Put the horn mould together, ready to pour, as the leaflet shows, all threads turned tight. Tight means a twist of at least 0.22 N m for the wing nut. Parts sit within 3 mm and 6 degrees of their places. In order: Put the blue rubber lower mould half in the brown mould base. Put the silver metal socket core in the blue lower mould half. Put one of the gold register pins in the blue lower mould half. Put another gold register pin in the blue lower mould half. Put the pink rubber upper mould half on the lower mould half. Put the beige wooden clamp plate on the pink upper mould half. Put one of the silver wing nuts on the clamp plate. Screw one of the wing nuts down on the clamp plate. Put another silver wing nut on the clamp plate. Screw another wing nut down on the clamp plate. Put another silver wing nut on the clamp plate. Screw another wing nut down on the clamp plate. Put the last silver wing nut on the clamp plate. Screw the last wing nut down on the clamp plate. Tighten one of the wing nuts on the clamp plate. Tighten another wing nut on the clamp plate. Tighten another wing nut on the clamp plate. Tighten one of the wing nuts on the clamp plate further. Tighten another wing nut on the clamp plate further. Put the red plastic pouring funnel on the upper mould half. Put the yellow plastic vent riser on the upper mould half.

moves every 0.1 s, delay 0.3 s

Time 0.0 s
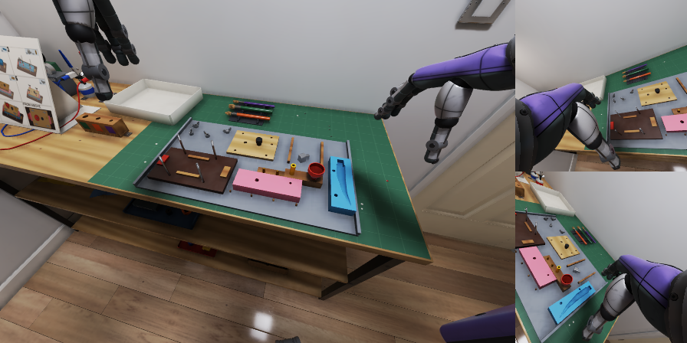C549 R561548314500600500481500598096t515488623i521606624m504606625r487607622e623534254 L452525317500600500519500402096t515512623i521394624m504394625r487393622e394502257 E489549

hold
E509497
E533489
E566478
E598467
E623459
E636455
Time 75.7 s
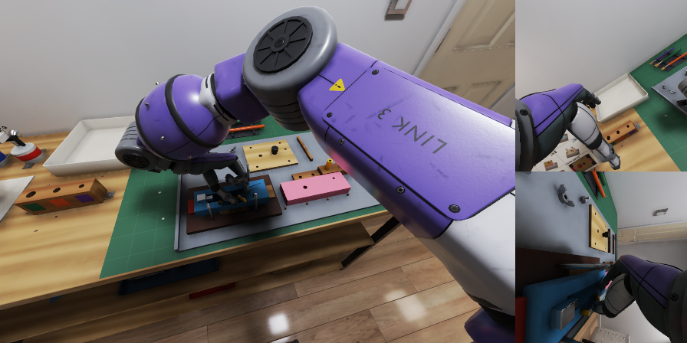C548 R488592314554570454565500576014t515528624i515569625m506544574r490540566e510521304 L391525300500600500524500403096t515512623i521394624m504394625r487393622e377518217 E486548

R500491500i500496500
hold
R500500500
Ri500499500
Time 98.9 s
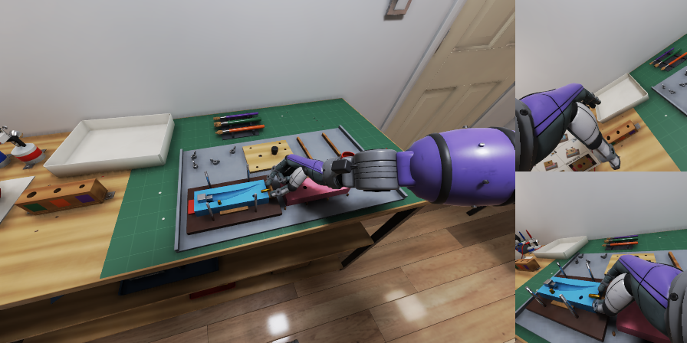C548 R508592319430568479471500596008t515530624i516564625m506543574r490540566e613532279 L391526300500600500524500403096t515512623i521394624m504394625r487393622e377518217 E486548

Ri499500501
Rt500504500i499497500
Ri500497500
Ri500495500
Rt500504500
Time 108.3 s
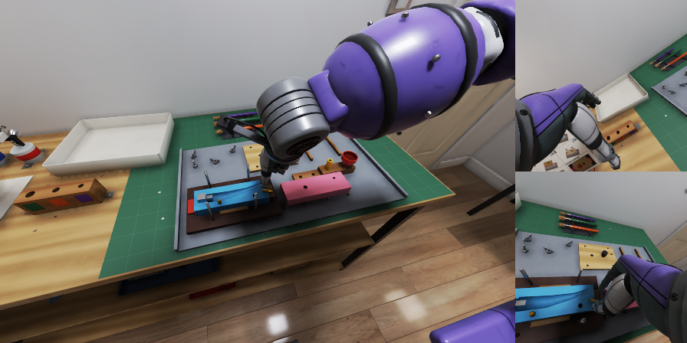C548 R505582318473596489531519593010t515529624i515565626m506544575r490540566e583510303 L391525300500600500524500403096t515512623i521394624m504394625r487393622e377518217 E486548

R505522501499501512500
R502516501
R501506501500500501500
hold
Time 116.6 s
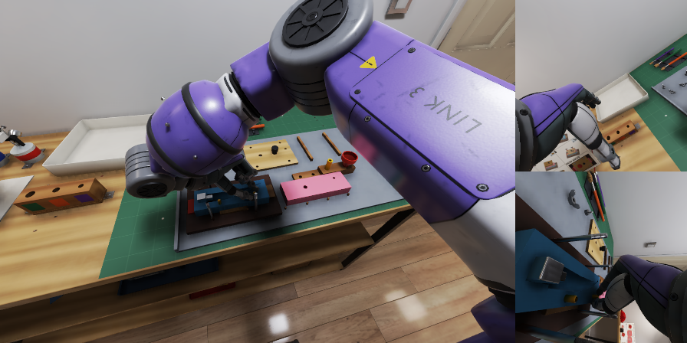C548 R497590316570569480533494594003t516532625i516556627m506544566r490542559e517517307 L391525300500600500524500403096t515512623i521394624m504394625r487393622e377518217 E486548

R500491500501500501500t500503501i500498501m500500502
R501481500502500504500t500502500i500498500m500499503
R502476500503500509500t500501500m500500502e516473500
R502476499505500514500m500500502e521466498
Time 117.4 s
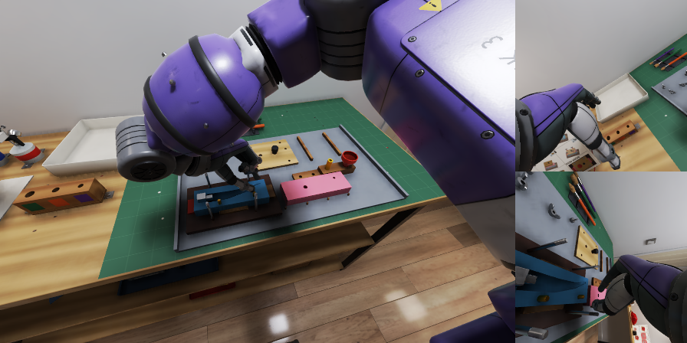C548 R497580315558580485534493594008t515530624i515563625m507543574r490540566e523506306 L391525300500600500524500403096t515512623i521394624m504394625r487393622e377517217 E486548

R503500500504500516500
R503501499504500517500
R503501499504500517500
R503501500505500517500
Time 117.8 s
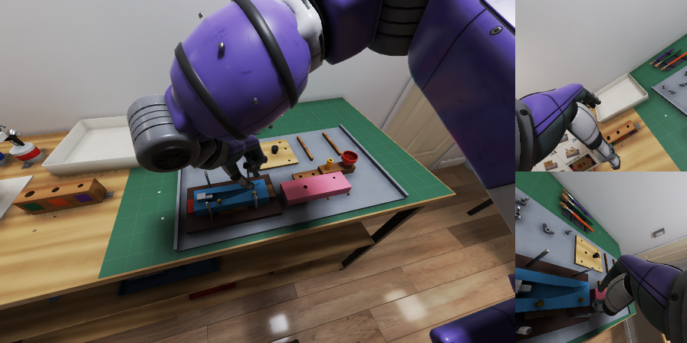C548 R497579315536593491535496593008t515530624i515563625m507543574r490540566e535501307 L391525300500600500524500403096t515512623i521394624m504394625r487393622e377518217 E486548

R503502500504500517500
R502502499503500515500
R501501499502500509500
hold
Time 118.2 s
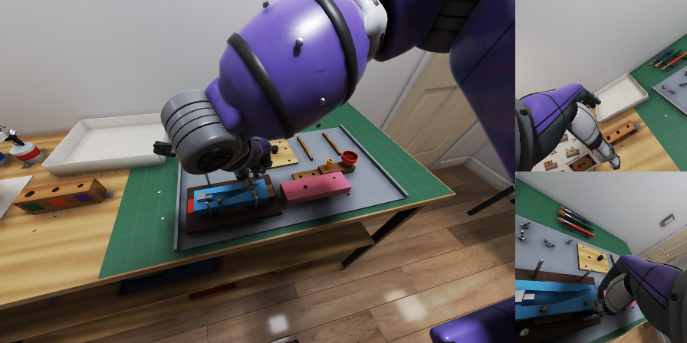C548 R497579315511599498536498593008t515530624i515563625m507543574r490540566e548501308 L391525300500600500524500403096t515512623i521394624m504394625r487393622e377518217 E486548

hold
hold
Rt500495501i500506501m499500504r500500501
Rt500483503i499519503m498505522r500498513
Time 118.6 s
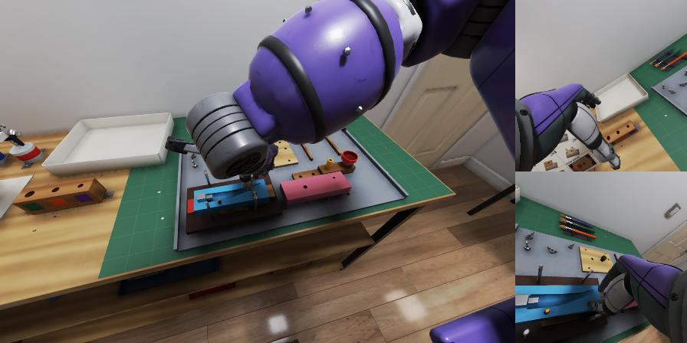C548 R497580315499600500536500593008t515530624i515563625m507543574r490540566e555502309 L391525300500600500524500403096t515512623i521394624m504394625r487393622e377518217 E486548

Rt500468501i502531501m497527543r498510539
Rt500464498i504531499m499552545r497547554
Rt500473496i504524496m501552528r496565541
Rm499538508r499549518
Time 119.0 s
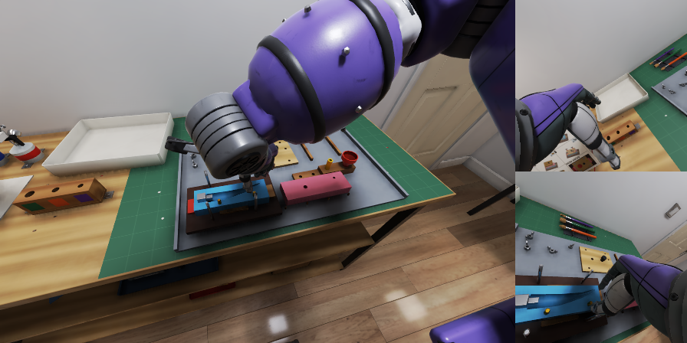C548 R497580315500600500536500593025t515520627i515576628m505544588r490538574e555502309 L391525300500600500524500403096t515512623i521394624m504394625r487393622e377518217 E486548

Ri502506499m500518500r501523500
Rr501511498
R500498500t500502501i501497501m500497500r500504498
R502488500t500508502i501492501m500489500r500495499
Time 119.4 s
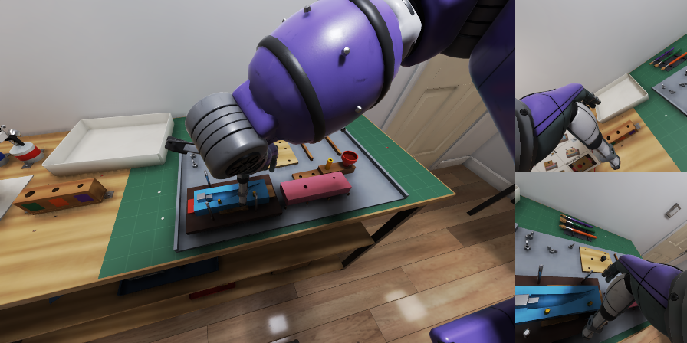C548 R497580315500600500536500593096t515488623i520605624m505601626r487598624e555502309 L391525300500600500524500403096t515512623i521394624m504394625r487393622e377518217 E486548

R506478502500498500500t500511502i500488501m500489500r500490499
R520478505500492501500t500513501m500489500r500489500
R533484508501486501500m500495500r500495500
R540492510501483502500i500501499m500496500r500496500
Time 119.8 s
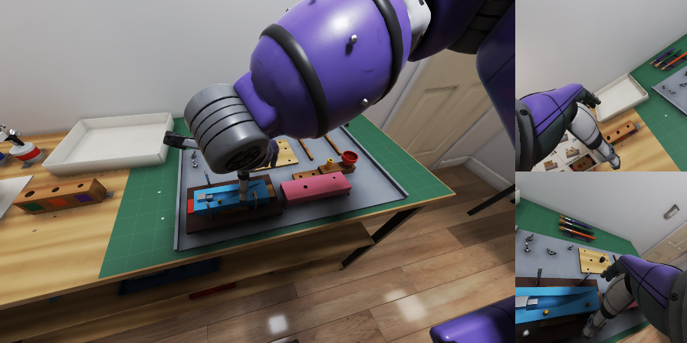C548 R498576315500600500535500594091t515492624i521598627m504598626r487599622e556501308 L391525300500600500524500403096t515512623i521394624m504394625r487393622e377518217 E486548

R540498510500483502500t500499498i500498499
R540500509500483502500t500501499r500498500e566528469
R540502509500483501500t500502500i500499500m500498500e564533463
R541508510500483501500t500502500i500499500m499500500e559534456
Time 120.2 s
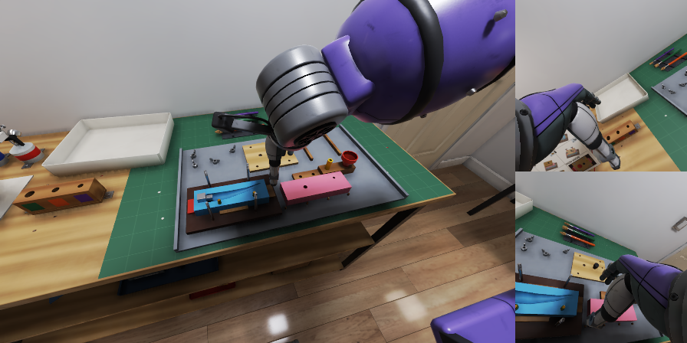C548 R512571319497600500515500599073t515503625i521592626m504590626r487591622e578500302 L391525300500600500524500403096t515512623i521394624m504394625r487393622e377518217 E486548

R539516510500484501500
R531528508500487501500
R523538506500490501500
R513538503
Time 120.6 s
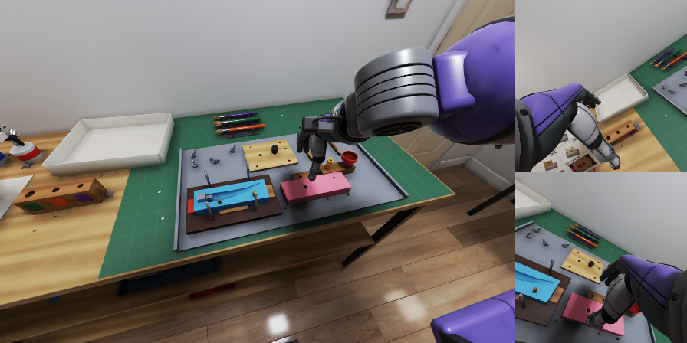C548 R529573323495600499489500599070t515505624i521590625m504589626r487590622e606514286 L391525300500600500524500403096t515512623i521394624m504394625r487393622e377518217 E486548

R505529501500498500500
R500515500
R500505500
hold
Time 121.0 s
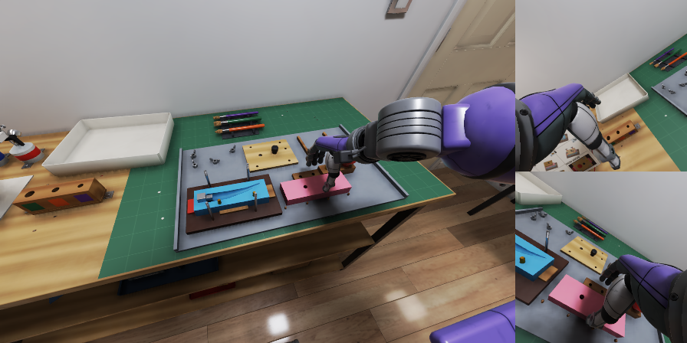C548 R537588325494600498477500597070t515505624i521589625m504589626r487590622e615525274 L391524300500600500524500403096t515512623i521394624m504394625r487393622e377518217 E486548

hold
R500507500
R499515500
R499517500
R500515500
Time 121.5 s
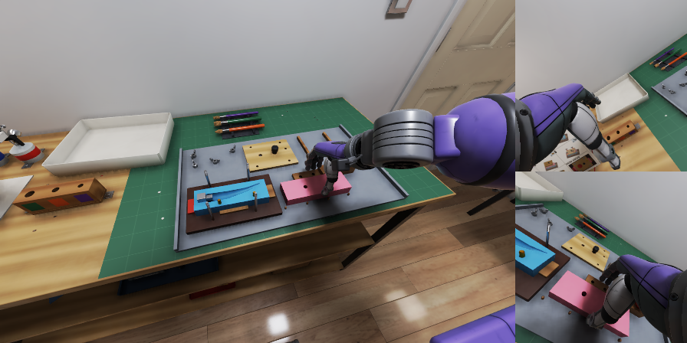C548 R537590325494600498476500597070t515505624i521589625m504589626r487590622e615526275 L391525300500600500524500403096t515512623i521394624m504394625r487393622e377518217 E486548

R500509500
R500503500
hold
hold
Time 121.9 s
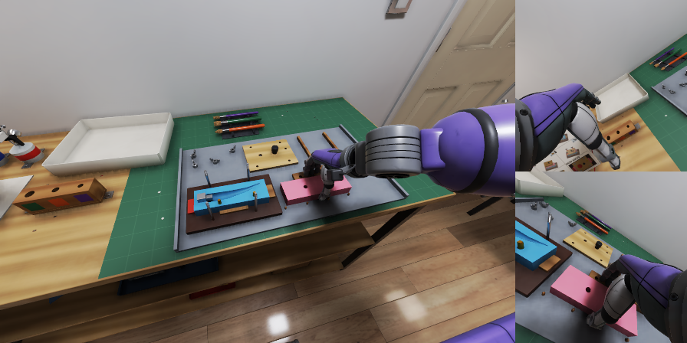C548 R537596325494600498477500597070t515505624i521589625m504589626r487590622e614527276 L391525300500600500524500403096t515512623i521394624m504394625r487393622e377518217 E486548

Rt500505500i500495500m500495500r500495500
hold
Rt500505500i500495500m500495500r500495500
Rt500505500i500495500m500495500r500495500
Rt500504500i500495500m500495500r500495500
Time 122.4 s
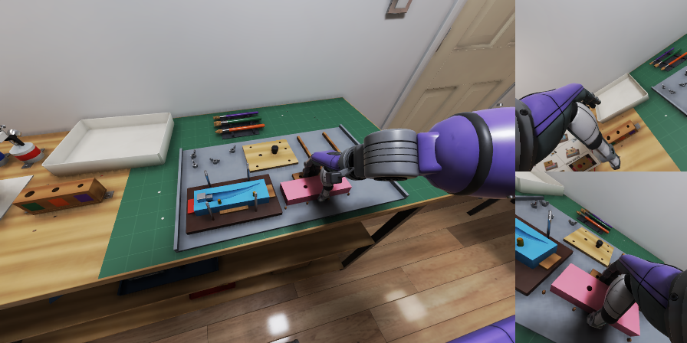C548 R537598325494600498477500597065t515507624i521587625m504587626r487587622e614528277 L391525300500600500524500403096t515512623i521394624m504394625r487393622e377518217 E486548

Rt500504500i500499500m500495500r500495500
Rt500505500i500497500m500498499r500499500
Rt501518498i500490499m501495499r500498500
Rt502531494i500483498m501491498r500496499
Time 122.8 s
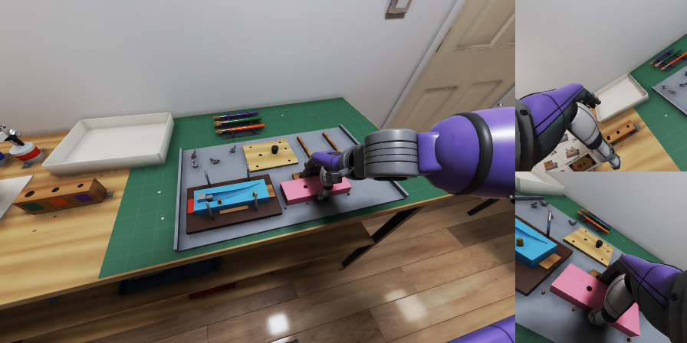C548 R537598325494600498477500597056t515511624i521582625m504582626r487582622e614528277 L391525300500600500524500403096t515512623i521394624m504394625r487393622e377518217 E486548

Rt503534492i500481497m501490498r500495499
Rt502534491i500479496m500487497r500495499
Rt502534491i500478496r500495500
hold
Ri499479496
hold
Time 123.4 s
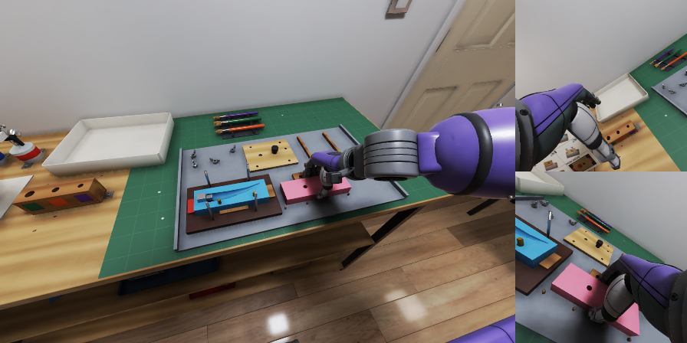C548 R537598325494600498476500597051t516515624i521580625m504581625r487581621e614528277 L391525300500600500524500403096t515512623i521394624m504394625r487393622e377518217 E486548

R500497500
R500493500r501495499
R500486500
R499481500
R499477500
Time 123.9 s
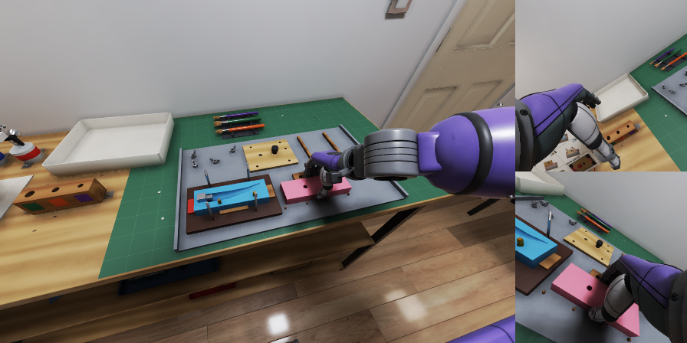C548 R537597325494600498477501597050t516515624i520580625m504580625r487580622e614528277 L391525300500600500524500403096t515512623i521394624m504394625r487393622e377518217 E486548

R500473500
R496467499
R488458498
R477460496500501500500
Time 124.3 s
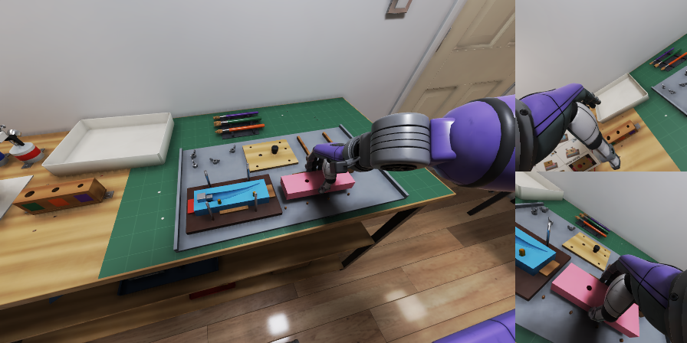C548 R537592325494600498476500597050t516515625i520580625m504580625r488580621e615526275 L391525300500600500524500403096t515512623i521394624m504394625r487393622e377518217 E486548

R465470494t500534491
R456481493
R451491491
R451498491e454480538
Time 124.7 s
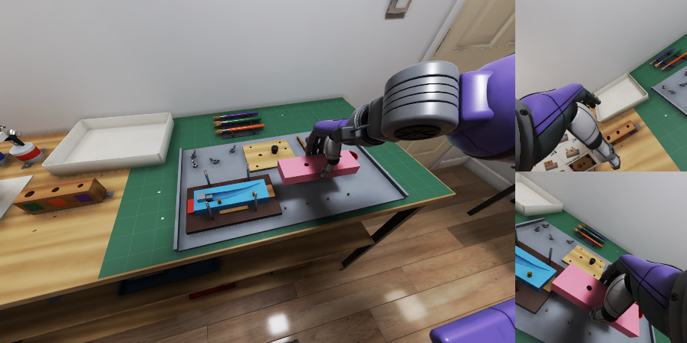C548 R534576325494600498477500597050t516515625i520580625m504580625r488580621e613521278 L391524300500600500524500403096t515512623i521394624m504394625r487393622e377518217 E486548

R451499491e450480534
R450499491e446486531
R450500491e445489526
R453506491500501501500e447496522
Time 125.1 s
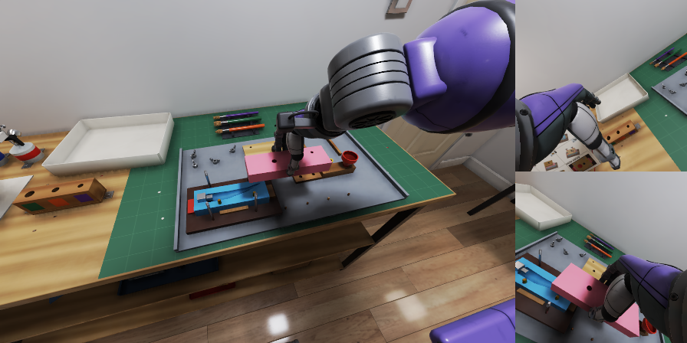C548 R512570321494600498478501597050t516515625i520580625m504580625r488580621e596512295 L391525300500600500524500403096t515512623i521394624m504394625r487393622e377518217 E486548

R458516492e450504518
R470524494e462511513
R486526497e480514508
R496520499e491510504
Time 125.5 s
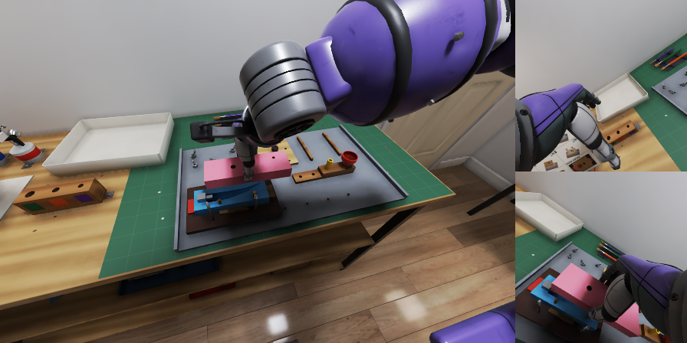C548 R491571317494600498478500598050t516515625i520580625m504580625r488580621e572508307 L391525300500600500524500403096t515512623i521394624m504394625r487393622e377518217 E486548

Re497504501
R500501500
hold
Rt499534491m501489498
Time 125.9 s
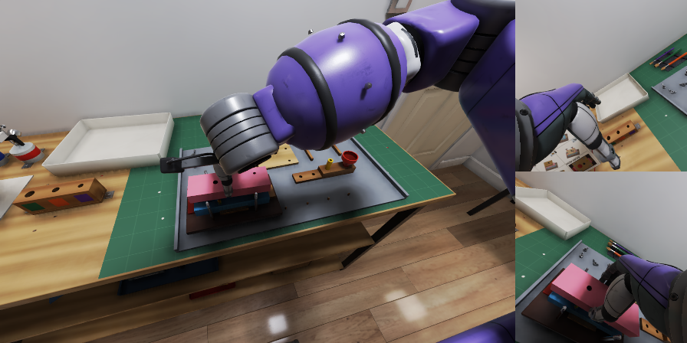C548 R482581315494600498479500598050t516515625i520580625m504580625r488580621e561512311 L391525300500600500524500403096t515512623i521394624m504394625r487393622e377518217 E486548

R500501501497499498500
R499504504491498497500
R498505506488498497500
R499505505489499497500
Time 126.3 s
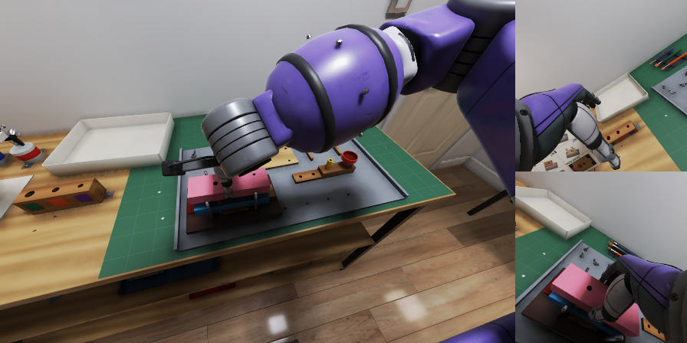C548 R482582315494600498478501598050t515515625i520580625m504580625r488580621e561512311 L391525300500600500524500403096t515512623i521394624m504394625r487393622e377518217 E486548

R499503503493500498500
R499501501
R500501500499500500500
R500500499500499500500
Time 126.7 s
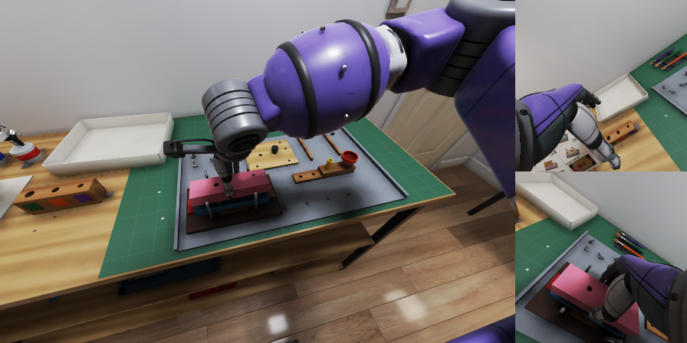C548 R482584317499598482477517596050t514515624i521580625m504580625r488581621e562514311 L391525300500600500524500403096t515512623i521394624m504394625r487393622e377518217 E486548

R501500498501499500500t502534491
R501499498503499501500
R501499497505499501500
R501499497508499502500
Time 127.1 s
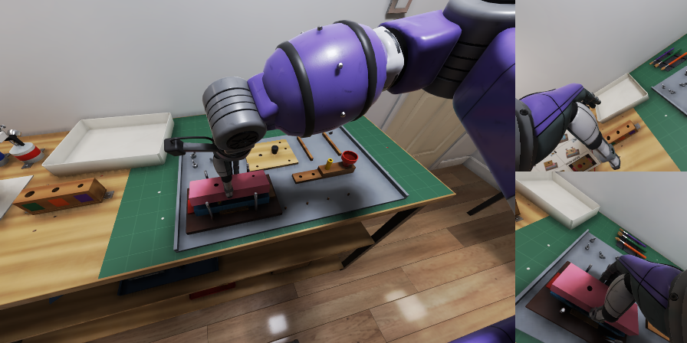C548 R482585317499598481477518595050t514515624i520580625m504580625r488581621e562514311 L391525300500600500524500403096t515512623i521394624m504394625r487393622e377518217 E486548

R501500497509500502500
R501502497509501501500
R500503498506501501500
R500502499
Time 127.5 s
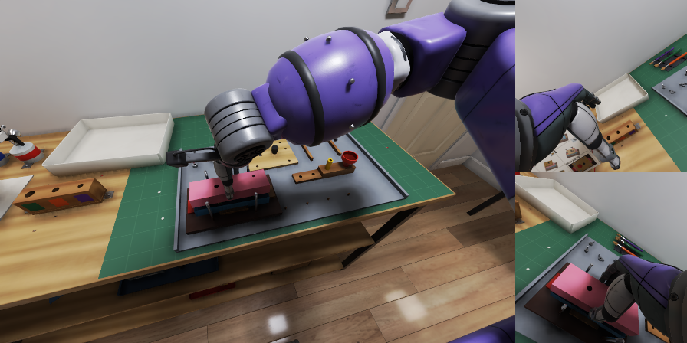C548 R482584316497599488475511596050t514515624i521580625m504580625r488581621e562515311 L391525300500600500524500403096t515512623i521394624m504394625r487393622e377518217 E486548

hold
hold
R500496500e500494499
R500492500e499491498
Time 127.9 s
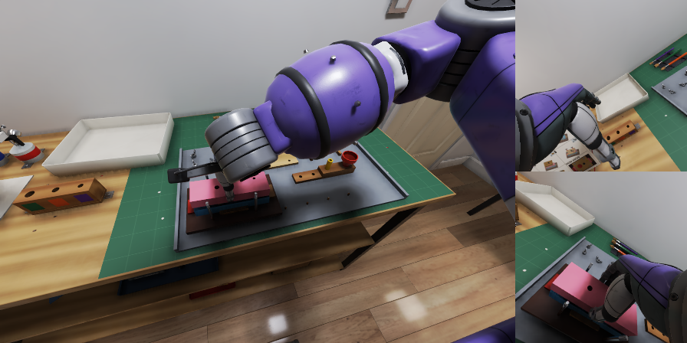C548 R482585315495600497476501597050t515515624i520580625m504580625r488580621e561516311 L391525300500600500524500403096t515512623i521394624m504394625r487393622e377518217 E486548

R500491500
R500492500
R500494500
R500496500t503534491i500480497m500488498r500495500
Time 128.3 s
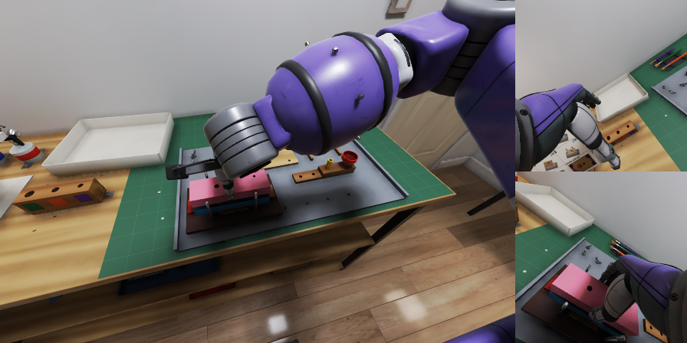C548 R482583315495600497476501597050t515515624i520580625m504580625r488580621e561513311 L391524300500600500524500403096t515512623i521394624m504394625r487393622e377518217 E486548

hold
hold
R499502503495502497500
R498504505490503495500
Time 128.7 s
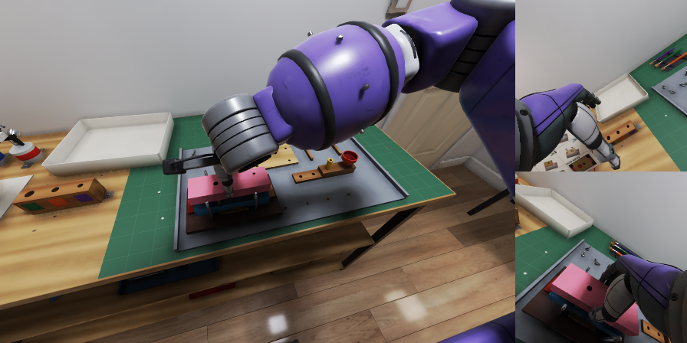C548 R482581315495600497476502597050t515515625i521580625m504580626r488580622e562512311 L391524300500600500524500403096t515512623i521394624m504394625r487393622e377518217 E486548

R497505504490501496500
R498505503492500498500
R500503502495500499500
R501501501t500534490m500489497r500495499
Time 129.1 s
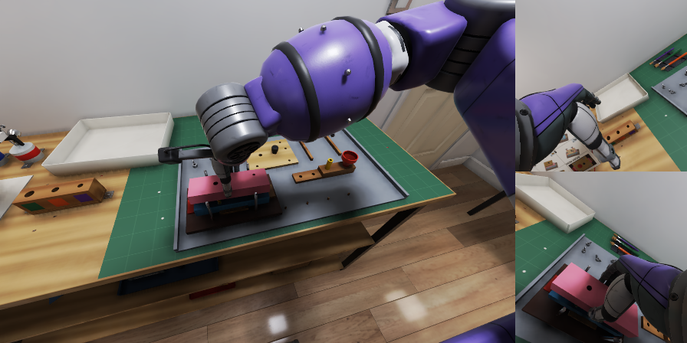C548 R482583316499599488479512597050t516515625i521580625m504580626r488580622e560512311 L391524300500600500524500403096t515512623i521394624m504394625r487393622e377518217 E486548

hold
R500500499500499500500
R500499498502499501500
R501499498504499501500
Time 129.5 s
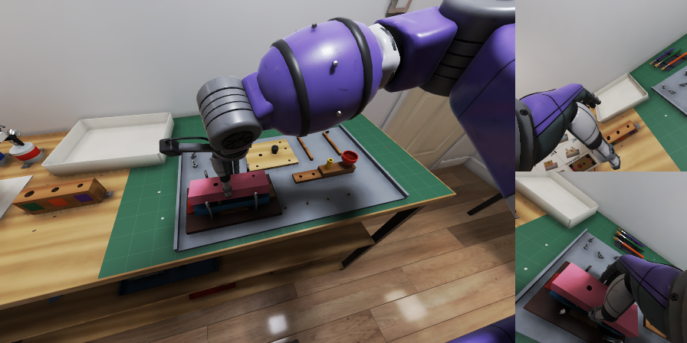C548 R482584317501598482479518596050t516515624i521580625m504580626r488580622e560514311 L391524300500600500524500403096t515512623i521394624m504394625r487393622e377518217 E486548

R501499497507499501500
R501499497509500502500
R501501497509501502500e495498500
R501502497507501502500
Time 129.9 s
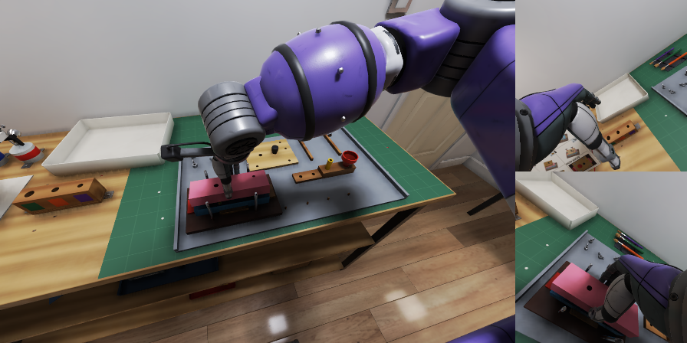C548 R482584316500599485477515596050t516515624i521580625m503580626r487580621e560514311 L391524300500600500524500403096t515512623i521394624m504394625r487393622e377518217 E486548

R500501498504500501500
hold
R500499500
hold
